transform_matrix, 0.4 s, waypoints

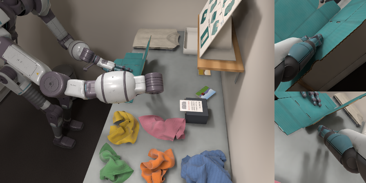R 896 -206 869, 16 -3 -99, -29 95 -8, 34, tips 73 128 92, 37 175 123, 6 189 126. L 574 98 748, 34 12 -93, -94 7 -33, 35, tips 72 -128 92, 38 -177 120, 6 -189 126. Base. Camera 1023 -957 1728, -19 68 -71, 98 21 -7
right matrix: -0.944 -0.287 0.162 0.896 -0.295 0.955 -0.033 -0.206 -0.145 -0.079 -0.986 0.869; gripper: 0.034; thumb: 0.073 0.128 0.092; index: 0.037 0.175 0.123; middle: 0.006 0.189 0.126
left matrix: -0.024 -0.940 0.341 0.574 -0.990 0.070 0.124 0.098 -0.141 -0.334 -0.932 0.748; gripper: 0.035; thumb: 0.072 -0.128 0.092; index: 0.038 -0.177 0.120; middle: 0.006 -0.189 0.126
base: 0.000 0.000 0.000

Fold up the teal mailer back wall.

right matrix: -0.982 -0.158 0.101 0.834 -0.162 0.986 -0.030 -0.239 -0.095 -0.046 -0.994 0.905; gripper: 0.035; index: 0.038 0.178 0.120
left matrix: -0.031 -0.963 0.268 0.571 -0.986 0.074 0.151 0.101 -0.165 -0.259 -0.952 0.785; gripper: 0.024; thumb: 0.072 -0.128 0.091; index: 0.039 -0.156 0.138; middle: 0.006 -0.190 0.126
